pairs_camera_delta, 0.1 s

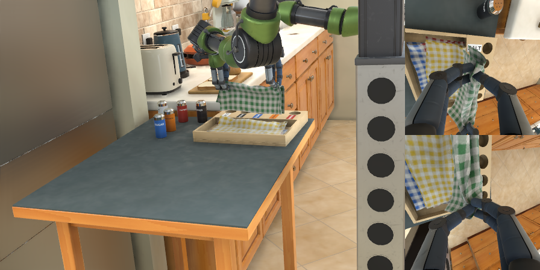R 234 -167 1720, 23 76 61, 33 -65 68, 0, tips 0 -5 143, 12 6 145, -12 7 145. L 75 -167 1798, 21 80 56, 36 -60 72, 0, tips 0 7 143, 12 -6 145, -12 -6 145. Base. Camera 525, -9 -95 -29

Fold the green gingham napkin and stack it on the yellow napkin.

R: position x=-5 y=+5 z=-15 rotation rx=-1.9 ry=-0.1 rz=+0.8 thumb thumb_x=+0 thumb_y=+10 thumb_z=-5 index index_x=+0 index_y=-8 index_z=-3 middle middle_x=+0 middle_y=-8 middle_z=-3 | L: position x=-6 y=+5 z=-14 rotation rx=-2.4 ry=-0.1 rz=+0.9 thumb thumb_x=+0 thumb_y=-10 thumb_z=-4 index index_x=+0 index_y=+9 index_z=-4 middle middle_x=+0 middle_y=+8 middle_z=-3
